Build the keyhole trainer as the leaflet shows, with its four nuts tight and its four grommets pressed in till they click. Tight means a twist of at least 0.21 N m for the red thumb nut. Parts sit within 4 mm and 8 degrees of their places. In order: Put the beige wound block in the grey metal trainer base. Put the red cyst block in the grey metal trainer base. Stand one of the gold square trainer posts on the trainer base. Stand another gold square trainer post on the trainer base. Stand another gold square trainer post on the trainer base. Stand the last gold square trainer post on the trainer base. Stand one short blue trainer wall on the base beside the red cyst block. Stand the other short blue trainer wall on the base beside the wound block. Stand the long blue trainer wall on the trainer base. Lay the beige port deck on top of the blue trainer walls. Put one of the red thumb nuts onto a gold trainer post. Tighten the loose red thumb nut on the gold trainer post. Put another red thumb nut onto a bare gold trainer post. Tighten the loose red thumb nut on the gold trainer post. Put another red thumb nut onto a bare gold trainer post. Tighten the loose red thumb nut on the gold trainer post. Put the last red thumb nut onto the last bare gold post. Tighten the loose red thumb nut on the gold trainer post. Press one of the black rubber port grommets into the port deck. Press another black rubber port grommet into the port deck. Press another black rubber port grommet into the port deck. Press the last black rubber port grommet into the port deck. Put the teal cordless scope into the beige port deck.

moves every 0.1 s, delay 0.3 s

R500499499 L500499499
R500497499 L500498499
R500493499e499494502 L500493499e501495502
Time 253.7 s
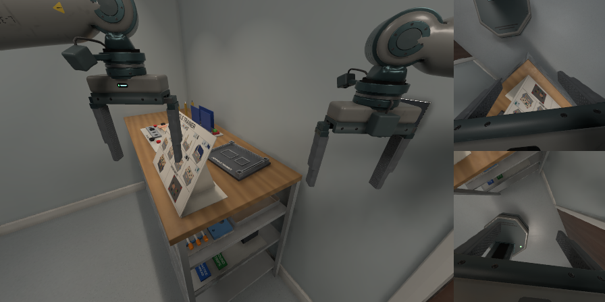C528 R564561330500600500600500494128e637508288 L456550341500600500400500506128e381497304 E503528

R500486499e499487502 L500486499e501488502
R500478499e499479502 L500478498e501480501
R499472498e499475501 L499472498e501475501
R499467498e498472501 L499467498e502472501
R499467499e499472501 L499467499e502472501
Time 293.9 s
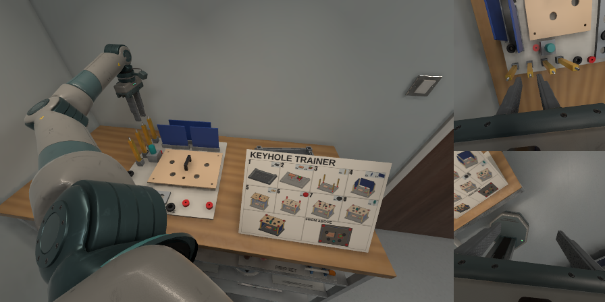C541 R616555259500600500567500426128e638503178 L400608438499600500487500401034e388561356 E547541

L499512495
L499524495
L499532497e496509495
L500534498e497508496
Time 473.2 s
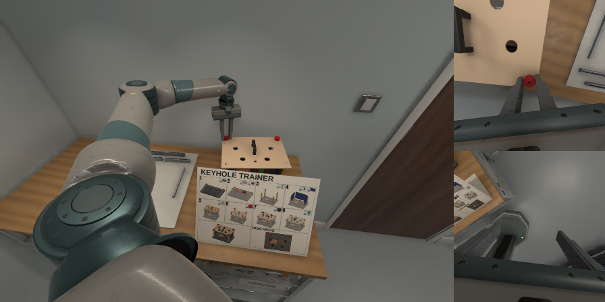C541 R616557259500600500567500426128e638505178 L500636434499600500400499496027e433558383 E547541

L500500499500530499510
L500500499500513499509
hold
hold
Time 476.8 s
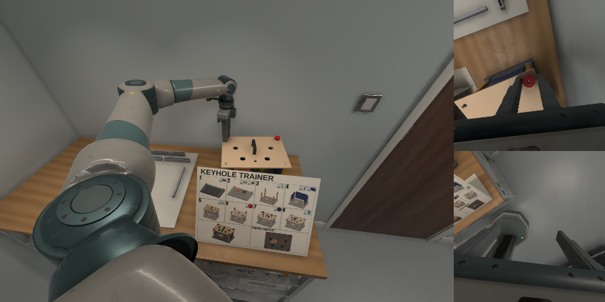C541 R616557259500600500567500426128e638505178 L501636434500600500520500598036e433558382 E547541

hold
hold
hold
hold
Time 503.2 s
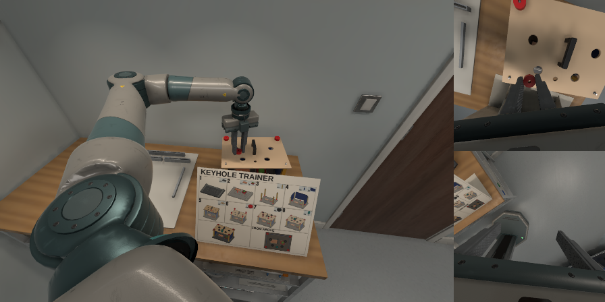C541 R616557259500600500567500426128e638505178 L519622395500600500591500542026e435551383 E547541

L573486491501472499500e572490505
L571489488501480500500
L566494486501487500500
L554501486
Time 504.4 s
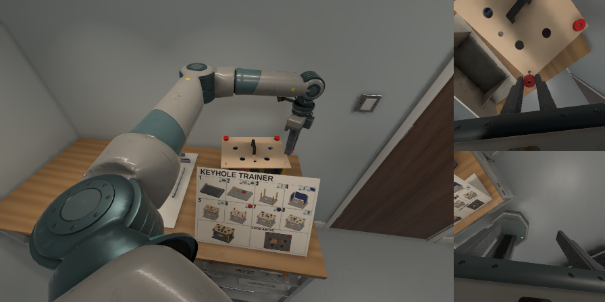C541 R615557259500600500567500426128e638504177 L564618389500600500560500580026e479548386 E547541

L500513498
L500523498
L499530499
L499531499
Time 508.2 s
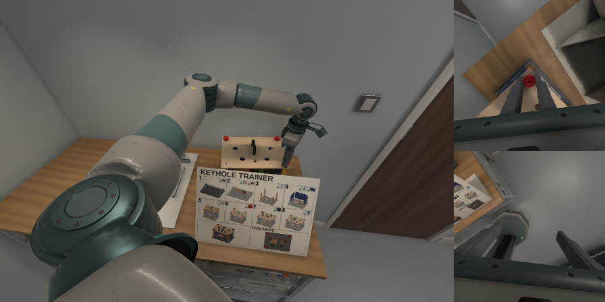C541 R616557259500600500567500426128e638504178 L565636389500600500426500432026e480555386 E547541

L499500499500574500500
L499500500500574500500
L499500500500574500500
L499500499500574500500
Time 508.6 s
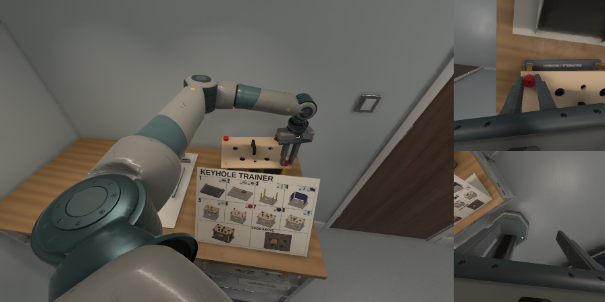C541 R616557259500600500567500426128e638504177 L564636389500600500400500507026e480556386 E547541

L499500499500570500500e504499499
Re501501502 L499500499500551500500
L499500499500530500510e504497500
Re500504502
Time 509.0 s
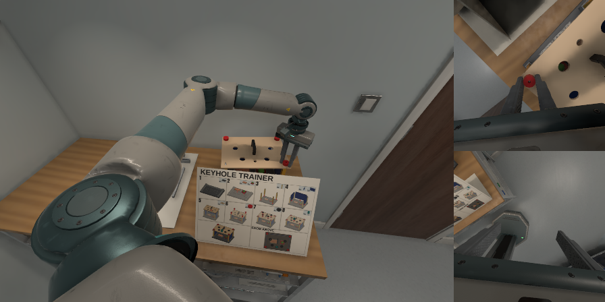C541 R616557259500600500567500426128e638504178 L564636389500600500437500578026e480557386 E547541

Re500501503 Le503500499
hold
L499499499500496500500
L499499500500478500500
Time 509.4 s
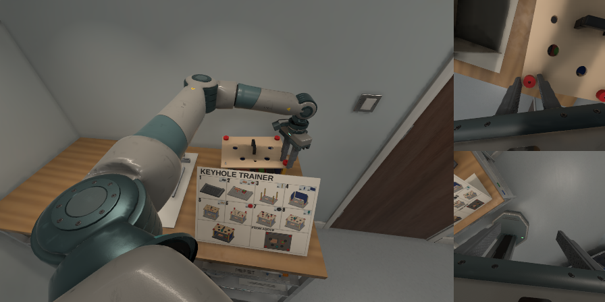C541 R616556259500600500567500426128e637504177 L564635389500600500468500595036e480554386 E547541

L499499499500456500500
L499499499500440500500
L499499499501432500500
L499499499500430500500e504498500
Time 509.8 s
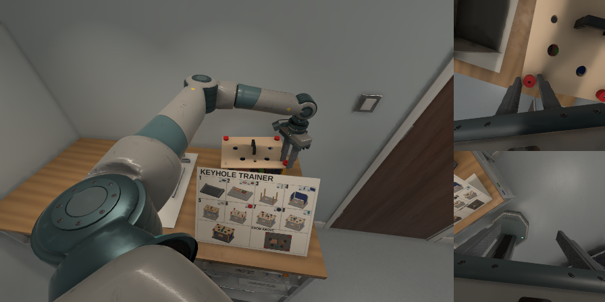C541 R616557259500600500567500426128e637504177 L564636389500600499457500590036e480556385 E547541

L499499499500429500500
L500499499500428500500
L500498499500428500500
L499499499500428500500
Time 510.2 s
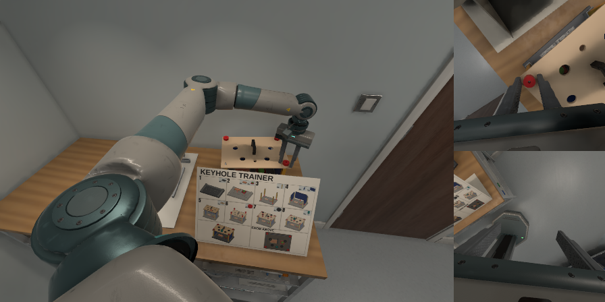C541 R616556259500600500567500426128e637504177 L564635389500600500408500538036e480555386 E547541

L499499499500428500500
L499499499500428500500
L499499499500428500500
L499499500500428500500
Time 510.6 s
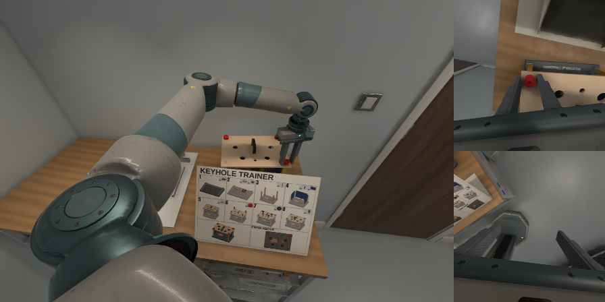C541 R616555259500600500567500426128e637504178 L564634389500600500408500461036e480555386 E547541

L499499500500428500500e503499499
L499499499500428500500
L499499499500428500500
L499500499500428500500
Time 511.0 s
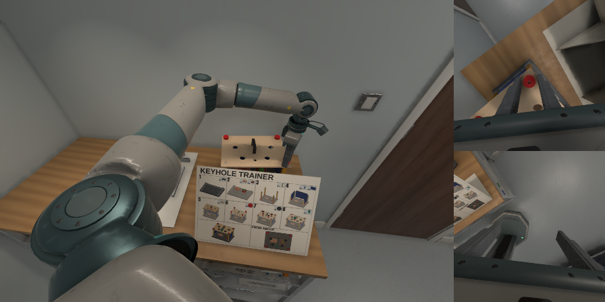C541 R616556259500600500567500426128e637503178 L564634389500600500464500407036e480555386 E547541

L499499499500428500500
L500498499501429500500
L499499499500429500500e503498500
L499499499500428500500
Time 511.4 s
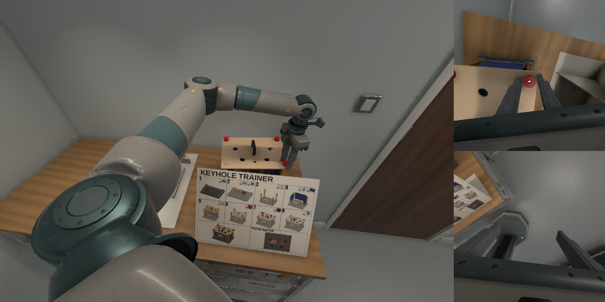C541 R616558259500600500567500426128e638505177 L564637389500600499541499409036e480558386 E547541

L499499499500428500500
L499498499500428500500
L499499499500428500500
L499499499500428501500
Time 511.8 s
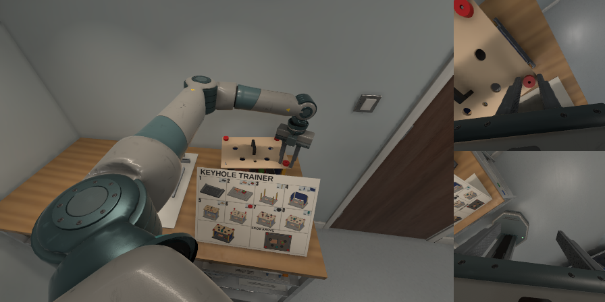C541 R616556259500600500567500426128e637504177 L564635389500600500594500465036e479556386 E547541

L499499499500432501500
L500499499500450500500
hold
L499499499500488500500
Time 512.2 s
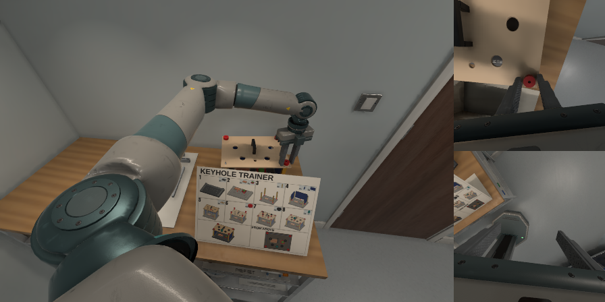C541 R616556259500600500567500426128e637504177 L564635389500600500590500543036e480556386 E547541

L499499500500496500464
hold
hold
hold
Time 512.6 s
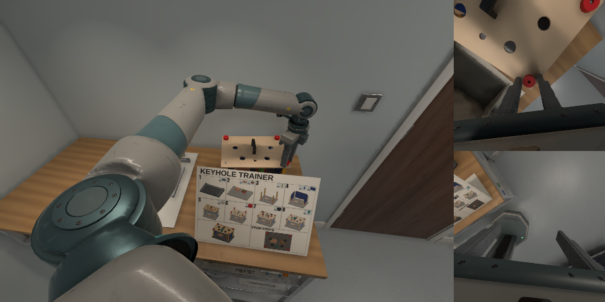C541 R616556259500600500567500426128e637504177 L564635389500600500571500570036e480556386 E547541

hold
hold
hold
hold
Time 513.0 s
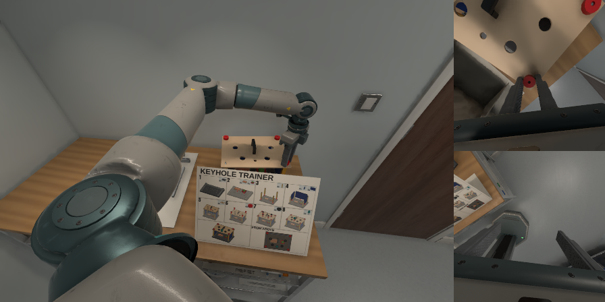C541 R616556259500600500567500426128e637504177 L564635389500600500571500571026e480556386 E547541

L499499499500522500500
L499499499500544500500e504498499
Re502499502 L499499499500562500500
L499499499500568500500
L499499499500571500500e503499500
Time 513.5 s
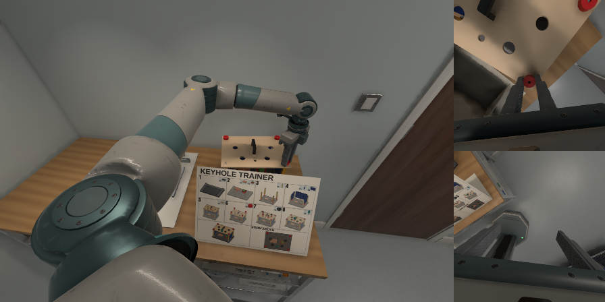C541 R616557259500600500567500426128e637504177 L564635389500600500583500556026e480557385 E547541

Re500502502 L499499499500571500500
L499499499500572500500
L499499499500572499500
L499499499500572499500
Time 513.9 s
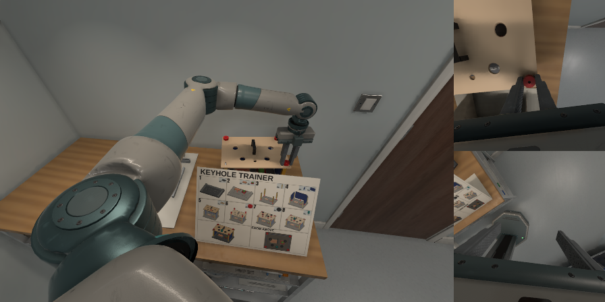C541 R616556259500600500567500426128e637504178 L565635389500600499599500483026e480555386 E547541

L499499499500572499500
L499499499500572500500
L499499499500572500500
L499499499500572499500
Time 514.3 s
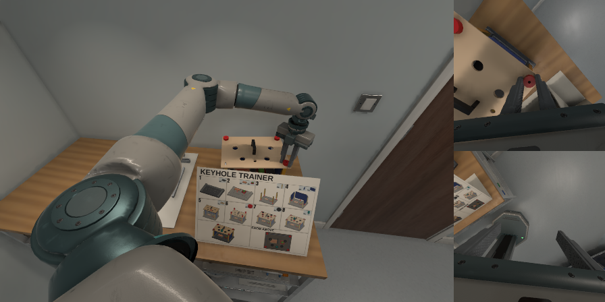C541 R616557259500600500567500426128e637504177 L564636389500600499557500418026e480556385 E547541

L499499499500572499500
L499499499500572499500
L499499499500572500500e503500499
Re501501502 L499499499500572500500
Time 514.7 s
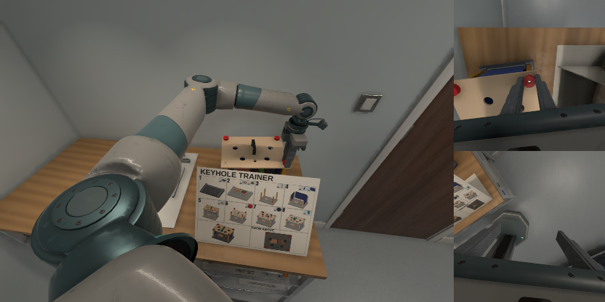C541 R616557259500600500567500426128e637504177 L564636389500600500481500402026e480556385 E547541

L499498499500572500500e503497500
Re500504503 L499498499500572500500
L499498499500572500500
L499498500500572500500
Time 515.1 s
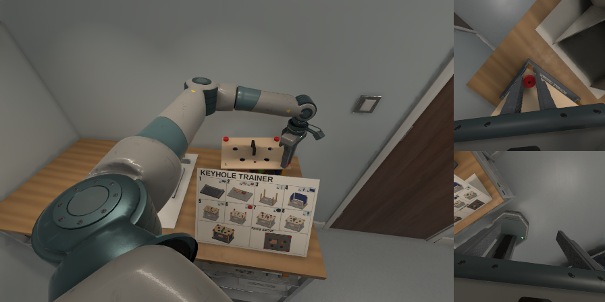C541 R616557259500600500567500426128e638504177 L564636389500600500417500444026e480557385 E547541

L499498499500572499500
L499498499500572499500
L500498499500572499500
L500498499500572500500
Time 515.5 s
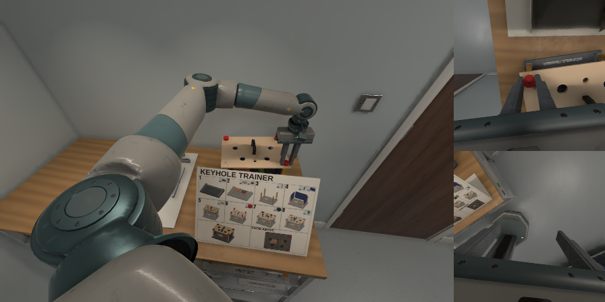C541 R616557259500600500567500426128e637504177 L564636389500600500402500521026e480555385 E547541

L500498499500568500500
L500498499500550500500
L500498499500528499510
L499498499500512499500
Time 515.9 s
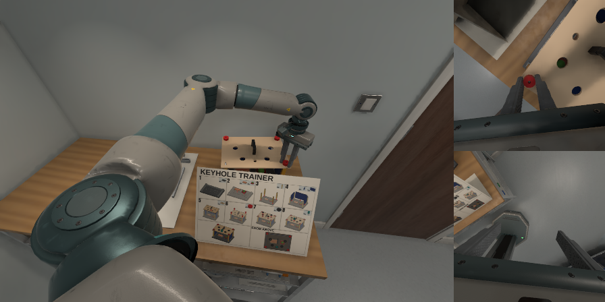C541 R616557259500600500567500426128e637504177 L564636389500600500445500584026e480556385 E547541

L499499499500500500500
L499500499500479500500
L499500499500457500500
L499499499500440500500e503498500
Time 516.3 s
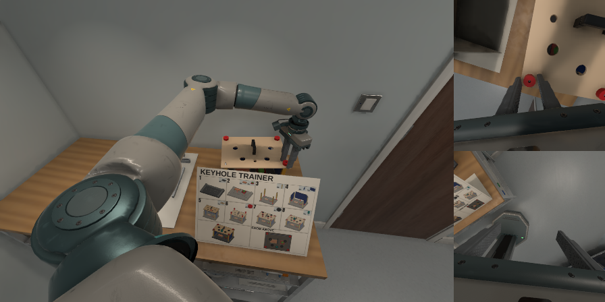C541 R616557259500600500567500426128e637504177 L564636389500600500467500594036e480556386 E547541

Re501501502 L499499499500433500500
Re501500503 L499499499500430500500e504499499
L499498499500429500500
L498500499500428500500
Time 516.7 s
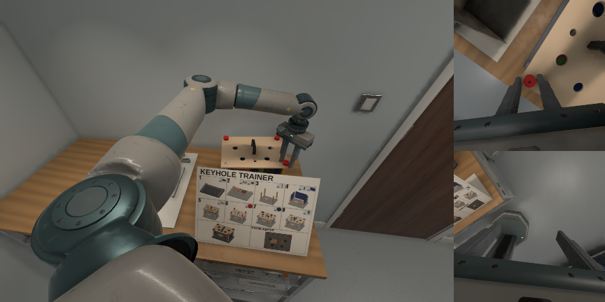C541 R616556259500600500567500426128e637504177 L564635389500600500423500563036e480555385 E547541

L499499500500428500500
L499499500500428500500
L499499499500428500500
L499499499500428500500e503499500
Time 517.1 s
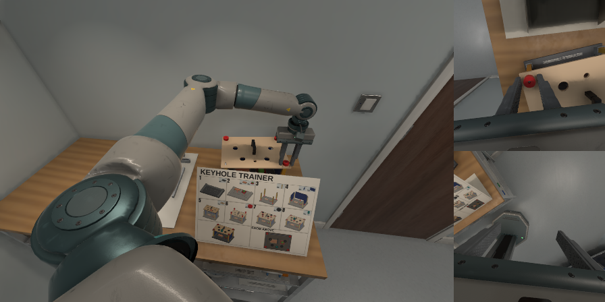C541 R616557259500600500567500426128e638504177 L564636389500600500401500490036e480556386 E547541

Re501501502 L499499499500428500500
Re501500503 L500499499500428500500e503499499
L500498499500428500500
L499500499500428500500
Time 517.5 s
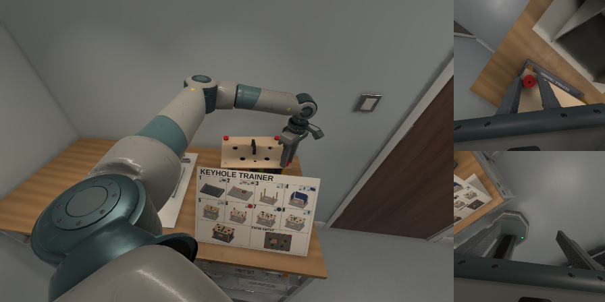C541 R616556259500600500567500426128e637504177 L564635389500600500438500422036e480555386 E547541

L499499499500428500500
L499499499500428500500
L499499499500428500500
L499499499500428500500e503499500
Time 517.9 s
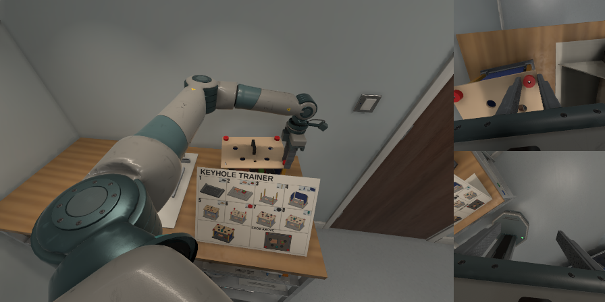C541 R616557259500600500567500426128e638504177 L565636389500600500512500401036e480556385 E547541

Re501501502 L499499499500428500500
Re501500503 L499498499500428500500e503499499
L499498499500428500500
L499499499500428500500
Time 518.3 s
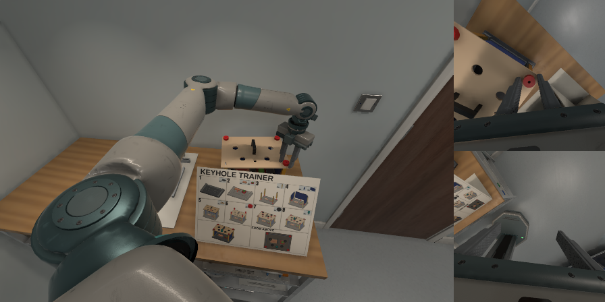C541 R616556259500600500567500426128e637504177 L564635389500600499580500440036e480555386 E547541

L499500500500429501500
L500499500500429501500
L500499499500432501500
L499499499500450500500
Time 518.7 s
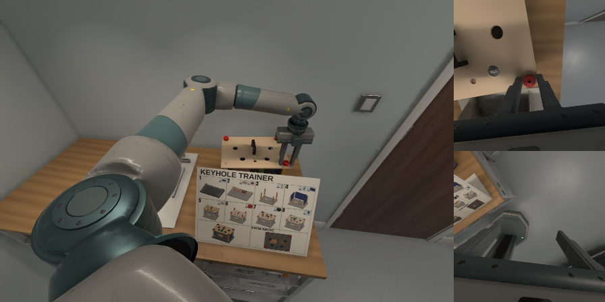C541 R616557259500600500567500426128e638504177 L564636389500600500599500515036e479557386 E547541

L499499499500471500500
hold
L499499499500496500464
hold
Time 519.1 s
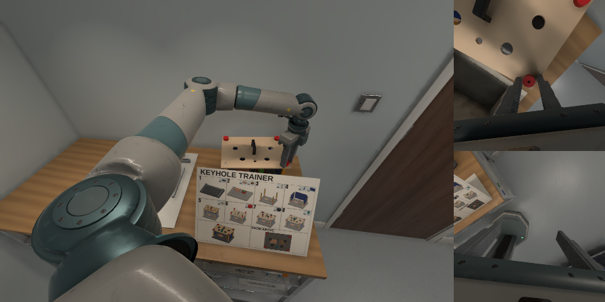C541 R616557259500600500567500426128e638504177 L564636389500600500573500568036e480557386 E547541

hold
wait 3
L499499499500522500500e504496500
Re500500502 L499499499500544500500
Re500498502 L499499499501562500500e504498499
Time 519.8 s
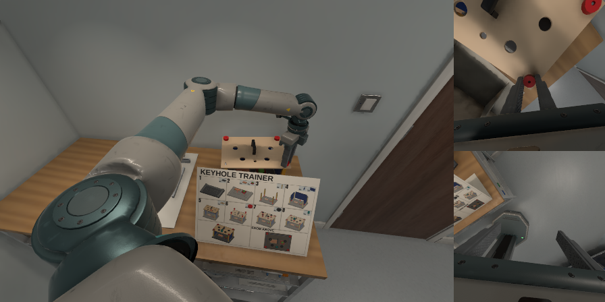C541 R616557259500600500567500426128e638504177 L565636389500600499571500571026e480557385 E547541

L499499499501568500500
L499499499500571500500
L499499499500571500500
L499499499500572500500
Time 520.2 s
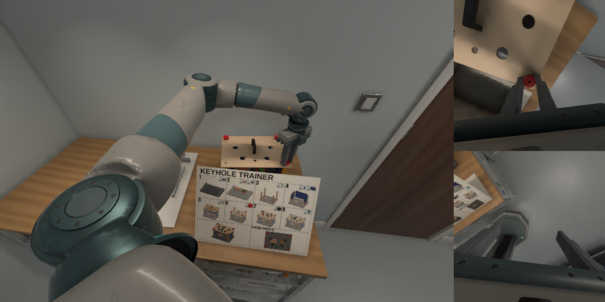C541 R616557259500600500567500426128e637504177 L564636389500600500595500532026e480556385 E547541

L499499499500572500500
L499499499500572500500e504499499
Re502503503 L499499499500572500500
L499499499500572500500e503497500
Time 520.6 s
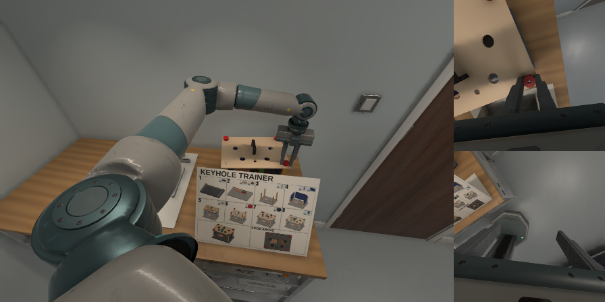C541 R616557259500600500567500426128e637504177 L564636389500600500589500455026e480557385 E547541

Re501505503 L499499499500572499500
Re501501502 L499498499500572499500e503499500
L499498499500572500500
L499498499500572500500
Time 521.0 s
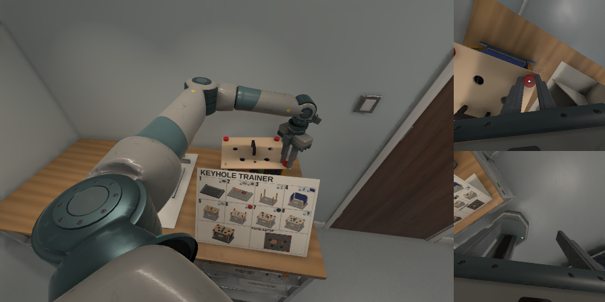C541 R616557259500600500567500426128e638504178 L565635389500600500531500405026e480555386 E547541

L499498499500572499500
L499498499500572499500
L499498499500572499500e503498500
L500498499500572500500
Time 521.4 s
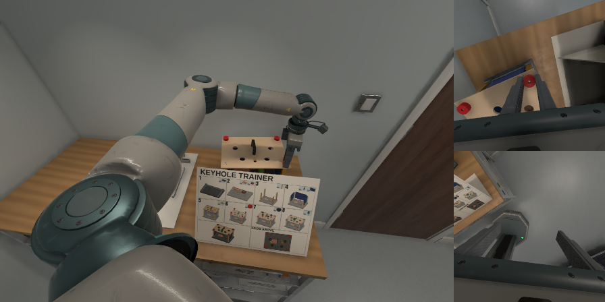C541 R616557259500600500567500426128e638504177 L564636389500600500453499411026e480556385 E547541

L500498499500572500500
L500498499500572500500
L500498499500572499500
L499498499500572499500
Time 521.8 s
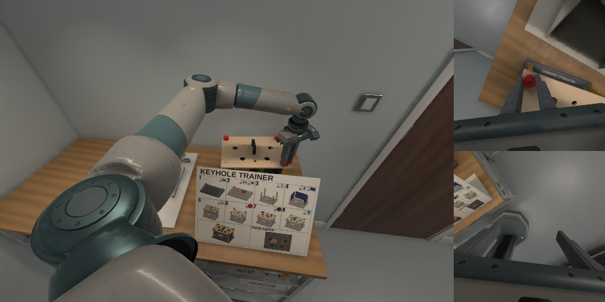C541 R616556259500600500567500426128e637504177 L564635389500600500404500471026e480555385 E547541

L499498499500572499500e502499499
L499498499500572500500
L499498499500568500500
L499498499500550500500
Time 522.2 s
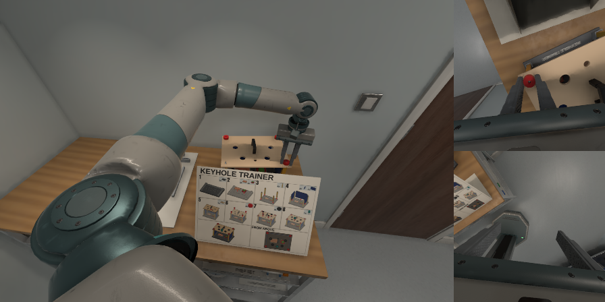C541 R616556259500600500567500426128e637504177 L564635389500600500412500548026e480555385 E547541

L499498499500529500510
hold
hold
hold
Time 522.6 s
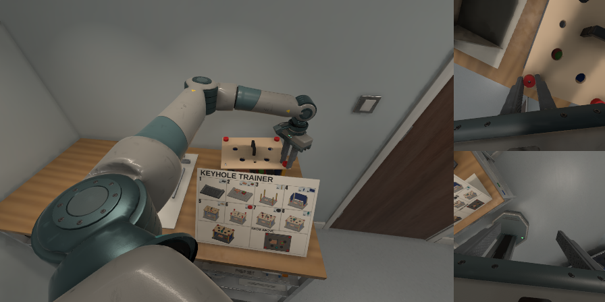C541 R615558259500600500567500426128e638505177 L564637389500600500462500593027e480557385 E547541

L500500499500496500500
L499500499500478500500
L499499499500456500500
L499499499500440500500
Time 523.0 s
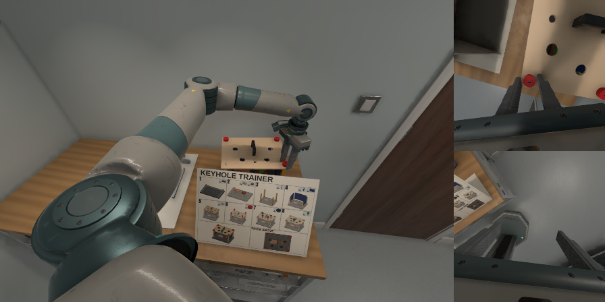C541 R616558259500600500567500426128e638505177 L564637389500600500468500595036e480557385 E547541

L499499499500432500500e502498500
L499499499500430500500
L499498499500429500500
L499498499500428500500
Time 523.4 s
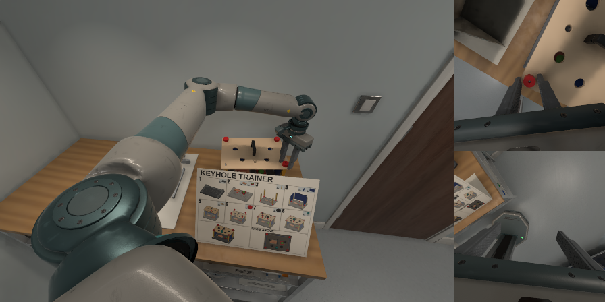C541 R616558259500600500567500426128e638505177 L564637389500600500429500571036e480557385 E547541

L499498499500428500500
L499499499500428500500
L499499499500428500500
L499500499500428500500
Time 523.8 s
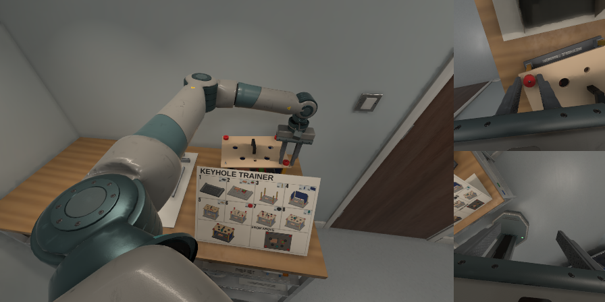C541 R616556259500600500567500426128e637504178 L564635389500600500400500500036e480555386 E547541

L499499499500428500500
L499499499500428500500e504499499
L500499499500428500500
L500499500500428500500
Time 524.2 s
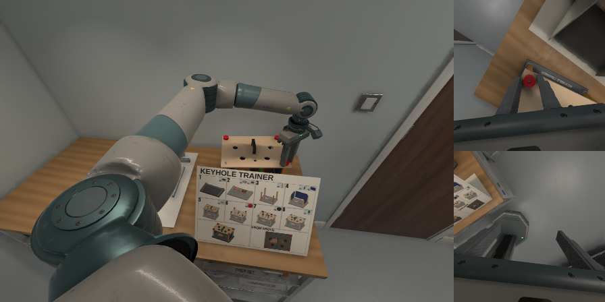C541 R616556259500600500567500426128e637504178 L564635389500600500430500428036e480556386 E547541

L499500499500428500500
L499499499500428500500
L499499499500428500500e502501500
L499499499500429500500
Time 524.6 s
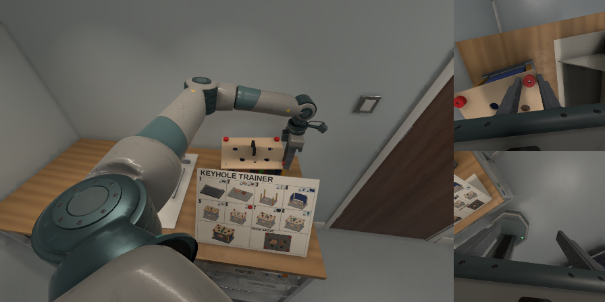C541 R616559259500600500567500426128e638505178 L564637389500600499503499400036e480558385 E547541

L499499499500429501500
L500498499500428501500
L499499499500428501500e505498499
L499499499500428500500
